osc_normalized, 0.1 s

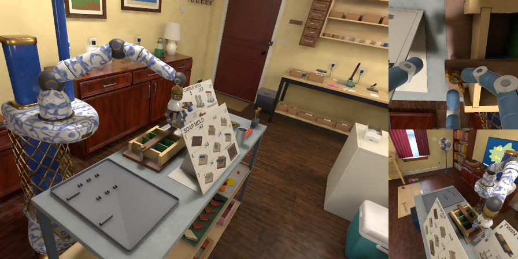R 502 386 950, 0 0 -100, -47 -88 0, 46, tips 0 -51 147, 18 10 146, -18 10 147. Base. Camera 1133 -594 1549, -40 79 -47, 85 51 13

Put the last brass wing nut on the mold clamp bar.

[0.001, 0.002, 0.000, 0.000, 0.000, 0.000, 0.40, 0.000, 0.066, 0.000, 0.000, 0.000, 0.000, 0.006, -0.003, 0.000, 0.000, 0.000, 0.000]
